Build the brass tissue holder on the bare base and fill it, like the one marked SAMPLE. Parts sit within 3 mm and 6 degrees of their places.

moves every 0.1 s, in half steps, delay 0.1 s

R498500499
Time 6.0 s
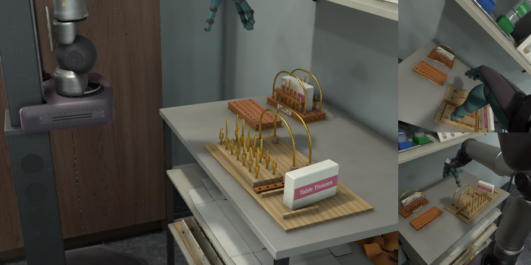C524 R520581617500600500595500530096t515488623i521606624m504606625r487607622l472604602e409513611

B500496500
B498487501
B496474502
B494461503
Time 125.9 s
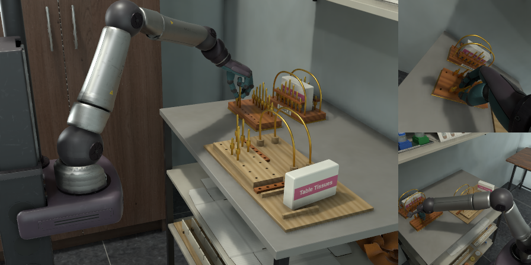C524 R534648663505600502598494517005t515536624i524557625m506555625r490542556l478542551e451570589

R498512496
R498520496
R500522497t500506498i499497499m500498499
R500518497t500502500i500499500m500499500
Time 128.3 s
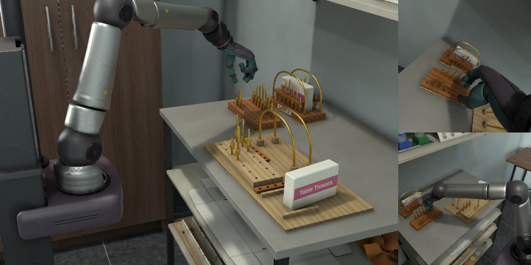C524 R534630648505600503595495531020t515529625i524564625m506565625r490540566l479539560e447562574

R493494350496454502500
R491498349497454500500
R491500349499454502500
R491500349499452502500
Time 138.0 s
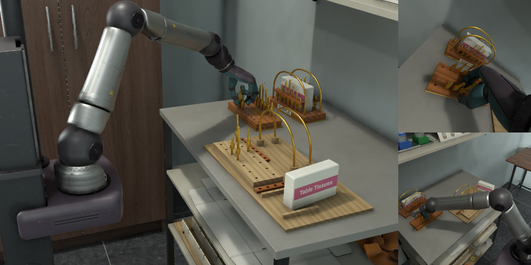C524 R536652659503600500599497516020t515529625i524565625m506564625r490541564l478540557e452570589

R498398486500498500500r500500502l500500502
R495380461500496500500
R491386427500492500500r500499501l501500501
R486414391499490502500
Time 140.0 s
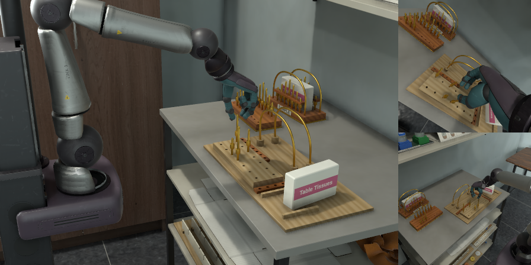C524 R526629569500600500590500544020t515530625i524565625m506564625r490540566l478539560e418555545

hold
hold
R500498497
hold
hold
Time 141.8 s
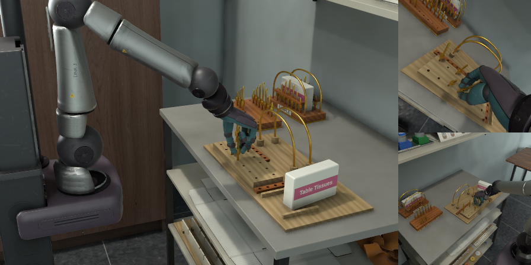C524 R526651564500600500589500546006t515537625i524558626m506558625r490540566l478539560e427555549

Rt501510496i498498498m500498498r500500498l501501498
Rt502514496i498497498m500496498r500500497l501501497
Rt501511497r500500497
Rt501509497r500500497l501500497
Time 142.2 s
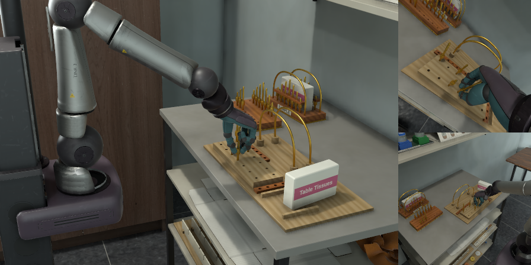C524 R526652564500600500589500546004t515539624i524558625m506558625r490540565l479539558e427555549

Ri499494498r500500497
R500500500r500500497l500500498
Rr500500497l500500498
hold
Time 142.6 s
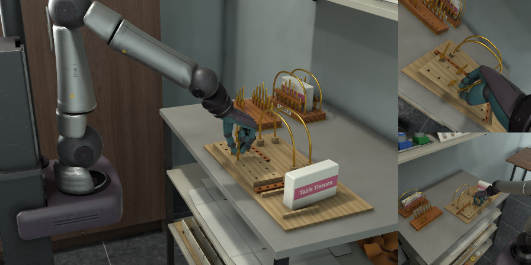C524 R526652564500600500589500546004t515539624i524558625m506558625r490540561l479540555e427555549

Rm500495498r500501497l500501498
Rt501510497i499494498l500501498
hold
Rr499501499l500501499
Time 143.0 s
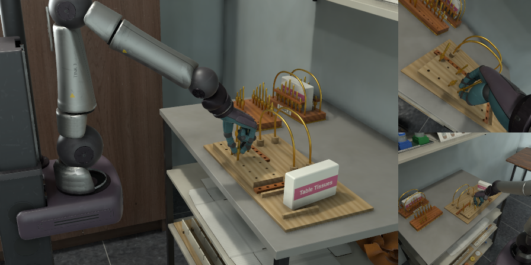C524 R526652564500600500589500546004t515539624i524558625m506558625r491541558l479541552e427555549

R498490499
R498472499
R497440500r500501499l500501499
R499404502
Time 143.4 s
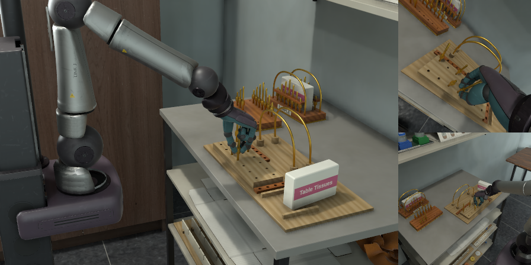C524 R526651564500600500589501546004t515539624i524557625m506558625r490541557l478541552e427555548

R502378514500502500500
R505370536500504500500
R509388570500508500500
R513420604500510500500
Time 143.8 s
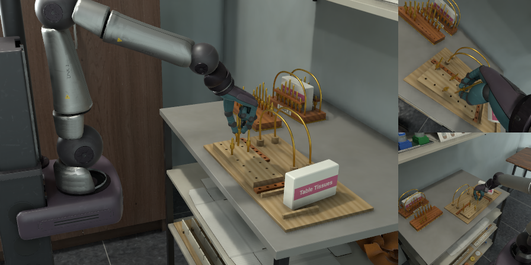C524 R526635566500600500589500545004t515539624i524557625m506558625r490542556l478542551e420555545

R516454629500514500500
R519482644500514500500
R520500650500516500500
R520514650502516501500
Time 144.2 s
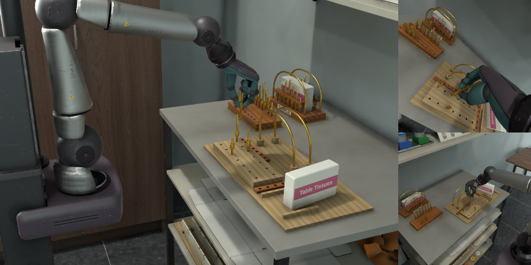C524 R529625584500600499592501540004t515539624i524557625m506558625r490542556l478542551e422555546

R519522649503516500500
R518528646503514500500
R518532646501514498500
R518536646501514498500
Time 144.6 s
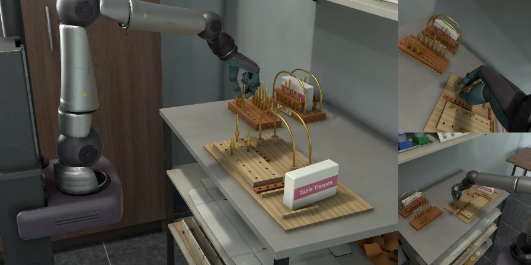C524 R532627607499600499595501532004t515539624i524557625m506558625r490542556l478542551e432555553

R518536646501516498500
R518536646501516498500e560534602
R516536642500516500500
R517538638500514500500
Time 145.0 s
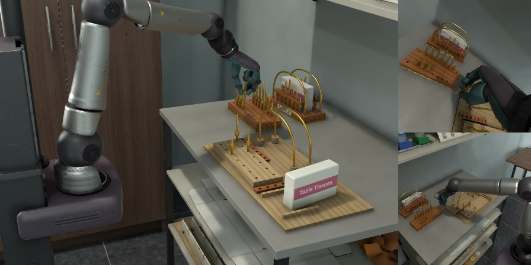C524 R535633630499600499597501524004t515539624i524557625m506558625r490542556l478542551e443559565

R513546617500512500500
R511558587501508498500
R507558553501506498500
R502544527
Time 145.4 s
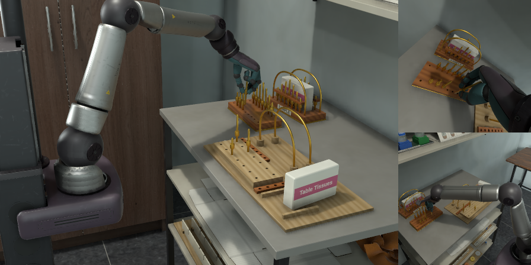C524 R538640650499600499598501518004t515539624i524557625m506558625r490542556l478542551e451566581

R501524508
R499510502
hold
hold
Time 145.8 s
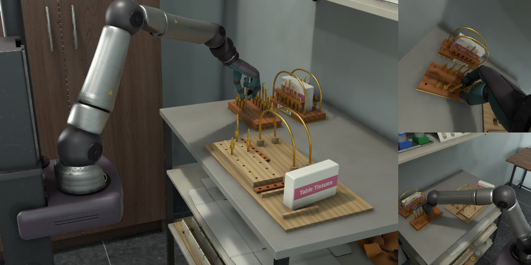C524 R538646654499600499599501516004t515539624i524557625m506558625r490542556l478542551e452569585

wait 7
R498498496
hold
hold
hold
R498500496501500496500
R497502498501500493500
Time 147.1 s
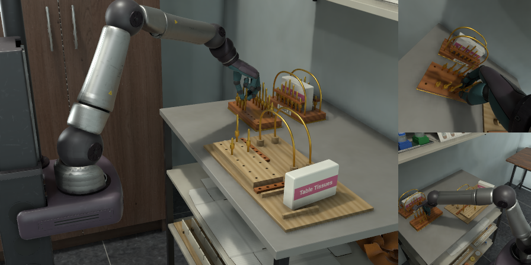C524 R538646653499600499599501516004t515539624i524557625m506558625r490542556l478542551e452568585

R497504498
R498504496499500494500
R501504496
R500506497
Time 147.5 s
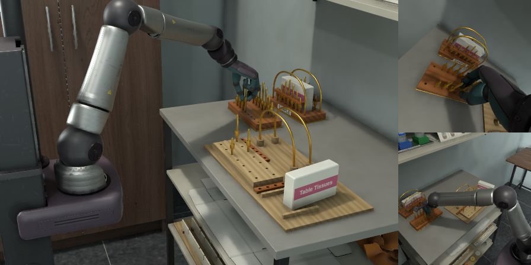C524 R538647653503600499599497516004t515539624i524557625m506558625r490542556l478542551e451568585

hold
R500506497
Rt501509497m500494497r500501500
hold
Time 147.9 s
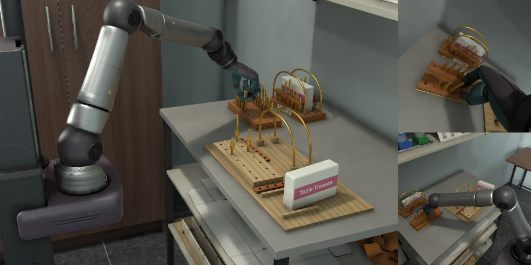C524 R538648653503600499599497516004t515539624i524557625m506558625r490542556l478542551e451568586

hold
hold
R497504498
R497512498
R497520498
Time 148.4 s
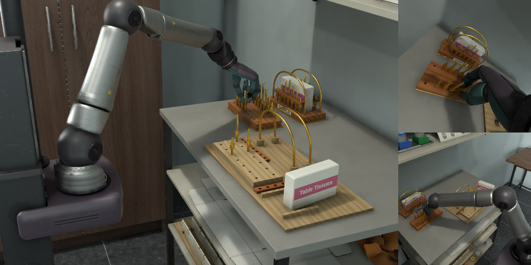C524 R538649653503600499599497516004t515539624i524557625m506558625r490543556l478542551e451568586

R500522497t500507498i499495498m500496498
R500518497t500502499i500498499m500499499
Rt500499500i500501500m500501500
Rt500497500i500504500m500503500
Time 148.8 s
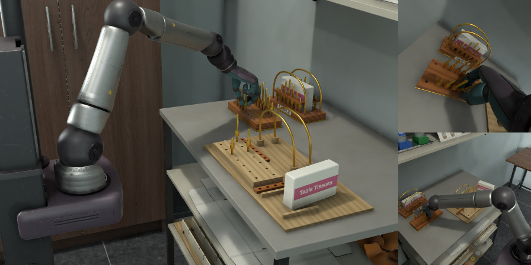C524 R538652653503600499599497516005t515538624i524557625m506558625r490543556l478542551e451569587

Rt500495500i500506500m500505500
Rt500492500i500507500m500507500r500499502l500498503
Rt500494500i499504500m500504500r500498506l500499503
Rm500501500r500499504l501498505
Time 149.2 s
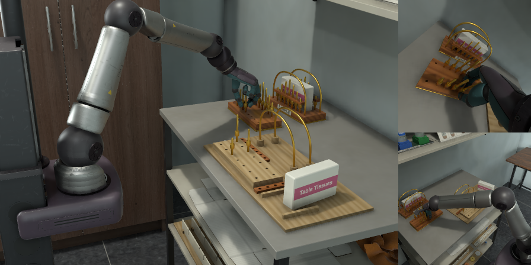C524 R538653653503600499599497516015t515533624i525563625m506563625r490542557l478542551e451569587

Rr500499503l500499503
Rr500500502l501498504
hold
Rm500500501r500500502l501499503
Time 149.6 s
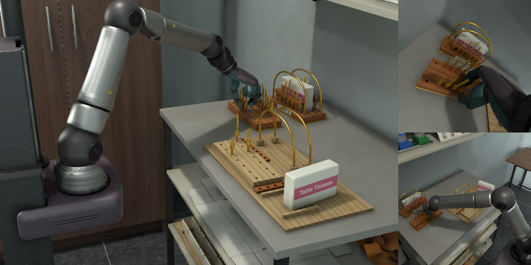C524 R538653653503600499599497516020t515529624i523565625m506565625r490541562l478539556e451569587

Rr500500502
Rr500500502
R498492499r500500502l500501501
R498476499
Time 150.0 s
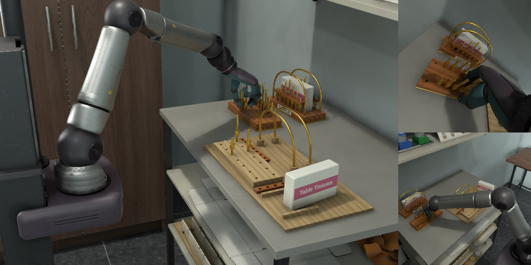C524 R538653653503600499599497516020t515529624i523565625m506565626r490541564l479538559e451569587

R498448499
R500410497
R497386490
R495382474502496501500
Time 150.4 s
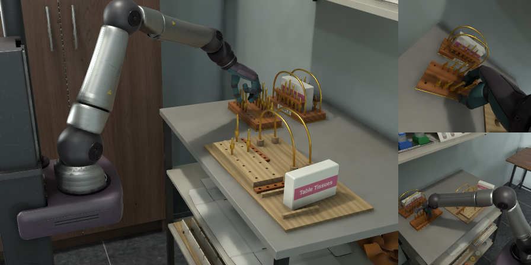C524 R538647653503600499599497516020t515529624i523565625m506565626r490541566l479539560e450568586

R489400449502492501500
R484434414502486501500
R477466386500482503500
R475488366500480503500
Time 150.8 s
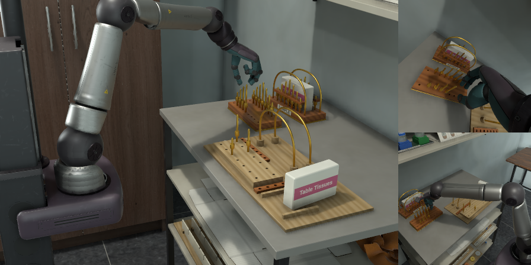C524 R537631647503600500598497519020t515529624i523565625m506565626r490541566l479539560e447563577

R473496355500478503500
R471500351500478503500
R470500350499478502500
R470500350499478502500
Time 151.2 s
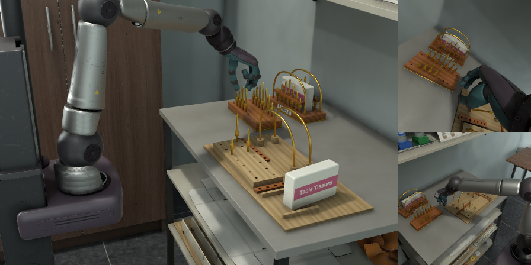C524 R533629626502600500595498530020t515529624i523565625m506565626r490541566l479539560e439557561

R472500354499478502500
R475500366500480503500
R480500388500484503500
R485500425500488500500
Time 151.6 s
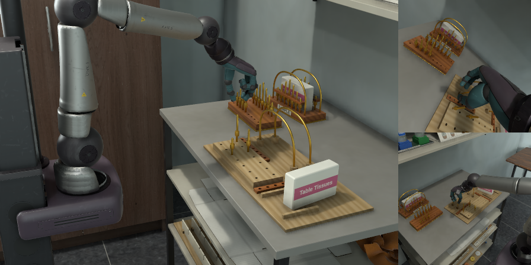C524 R529629603501600500591499541020t515529624i523565625m506565626r490541566l479539560e428555550

R490500457
R495500481500496500500
hold
hold
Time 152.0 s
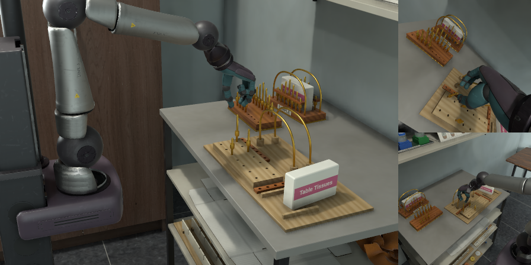C524 R527630594500600501589499546020t515529624i523565625m506565626r490541566l479539560e424555547

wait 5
R500500500
hold
hold
R498516499
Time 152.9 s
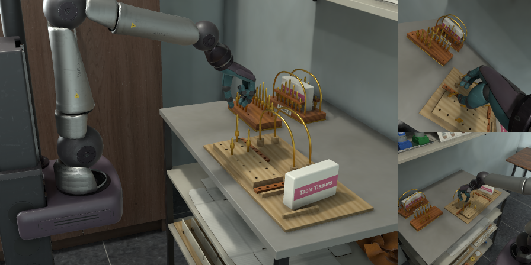C524 R527630594500600501589500546020t515529624i523565625m506565626r490541566l479539560e424555547

R498538499
R498576499497500500500
R498602499
R498606499
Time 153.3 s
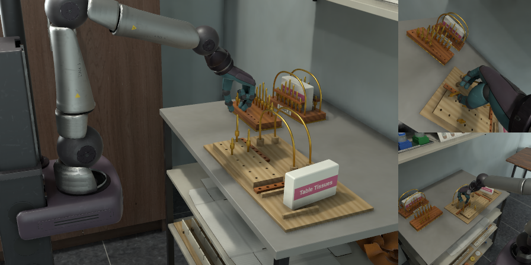C524 R527634594500600500589500546020t515529624i523565625m506565626r490541566l479539560e426555548

R500590497t500505500i500496500m500494500
R500562497
R498536496t500505500i500496500m500494500
Rt500505500i500496500m500494499
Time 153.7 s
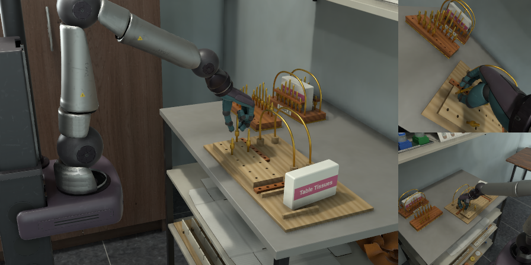C524 R527650594500600499589501546012t515533624i523561625m506560626r490541566l479539560e432556552

Rt500504500i500496500m500494500
R498500499t500501500i500495500m500499500
Rt500499499i500495500
Rt500504499i500499500m500497499
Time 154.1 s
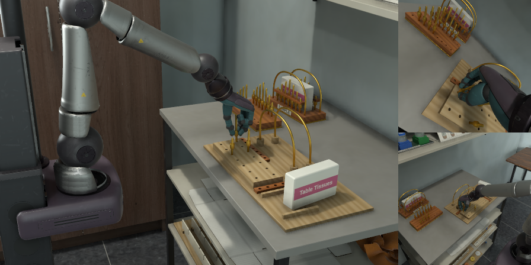C524 R527651594500600499589500546007t515535625i524558626m506556626r490541566l479539560e432556552

Rt500509498i499499499m500495498r500500499l500500499
R500498497t501512497i499499499m500494498r500500497l501500497
R500484497i499497499
R500464500t500509497i499496498r500500497l501500497
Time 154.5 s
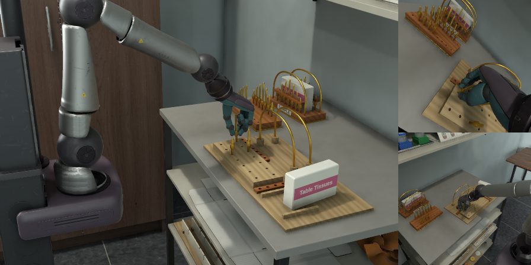C524 R527652594500600499589500546005t515536625i523558626m507556626r490541564l479539559e432556552

R502434507501502498500r500500497l500500498
R502412520501504498500m499494497l500500498
R510418549500508500500r500500497l500500498
R518438578500514500500
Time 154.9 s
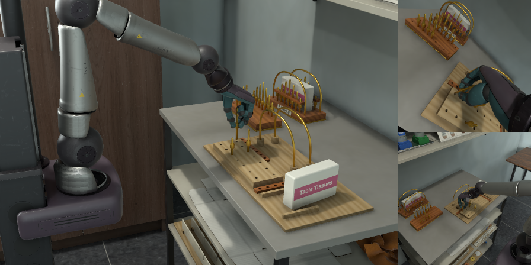C524 R527644595500600500589500545005t516537624i523558625m507556626r490541561l479539555e429555550

R526468606500518500500r500501497l500501498
R530488625500522500500
R531502633500522500500
R531506636500524500500m500495498r499501499l500501499
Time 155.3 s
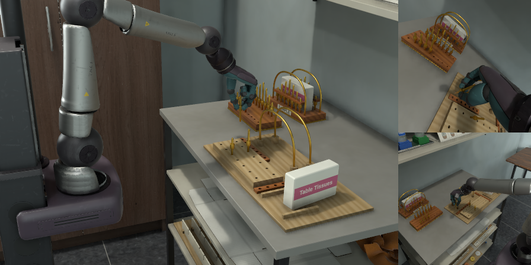C524 R531636609500600499593500538005t516537624i523558625m506555626r490541558l479540553e434556554

R531508636501524498500
R532508634501522498500
R529510629501522498500
R527516615501520498500
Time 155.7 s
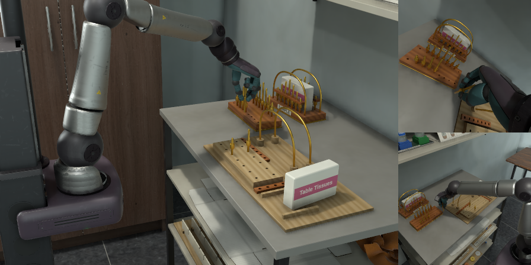C524 R536638630500600499597501526005t516537624i523558625m506555626r490542557l478541552e444560568

R520532589501516498500
R513546561
R507542531
R503528512502502501500
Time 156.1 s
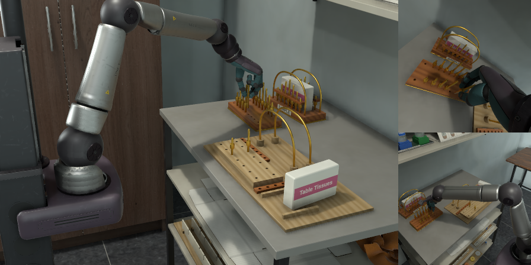C524 R540643647500600499599500517005t516537624i523558625m506555626r490542557l478541552e451567582

hold
hold
hold
hold
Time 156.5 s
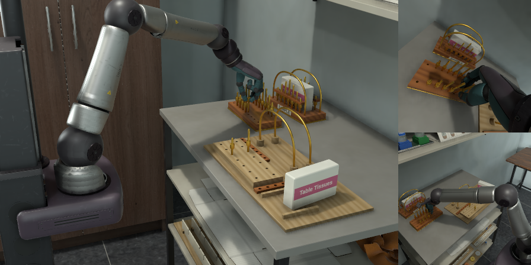C524 R540646648499600500599501516005t516537624i523558625m506555626r490542557l478541552e452567583

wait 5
R498498496
hold
hold
hold
R501502496
R501506496498500499500
R501508496
R501508496
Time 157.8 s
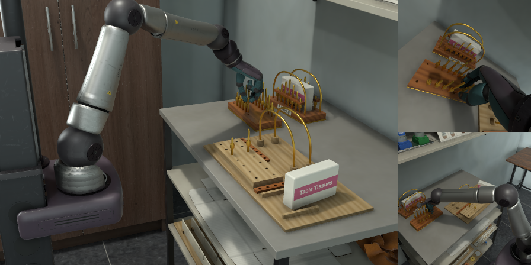C524 R540646648499600500599501516005t516537624i523558625m506555626r490542557l478541552e452567583

R500508497
R500506497t499508498i500496499r500501499l500500499
hold
hold
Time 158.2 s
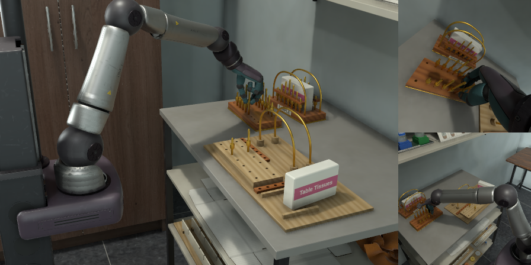C524 R541648648500600499599500516005t515537624i523558625m506555626r490542557l478541552e452568584

hold
R498494499t499510497i499495499m499493497
R498488499t500512496i499495498
R498486499
R498486499t500508498i499496499m500496498
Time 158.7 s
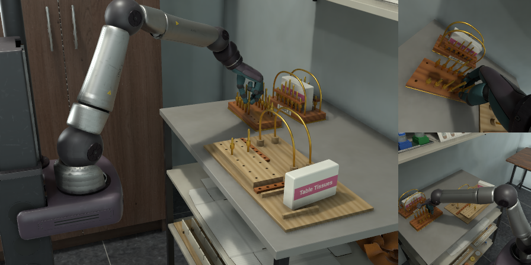C524 R541647648500600499599501516004t515537624i524557625m506554625r490543556l478541551e452568584

R498490499i499496499
hold
hold
hold
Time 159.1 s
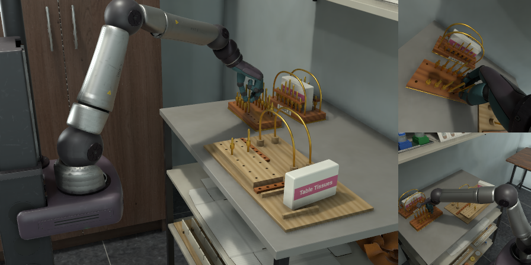C524 R541646648500600499599500516004t515537625i524558626m506554625r490543556l478541551e452567583

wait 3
R500500497504500501500
R498502496508500503500
R499504494
R499506494
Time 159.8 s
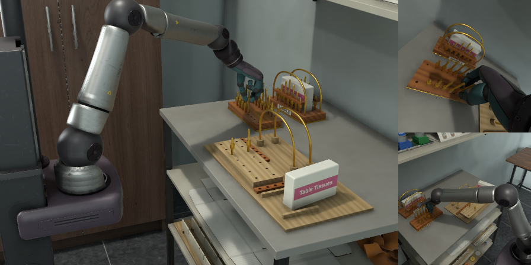C524 R541646648499600501599501516004t515537625i524558626m506554625r490543556l478541551e452567583

R500506497
R500506497502500501500
R500506497i498495498
hold
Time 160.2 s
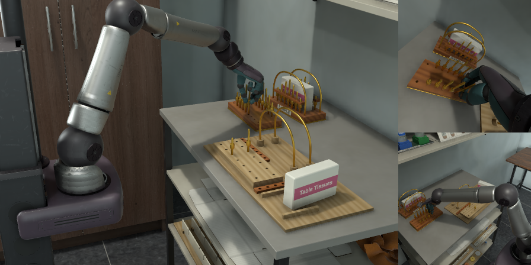C524 R541647648498600502599502516004t515537625i524558626m506554625r490543556l478541551e452567582

hold
R498500499
hold
hold
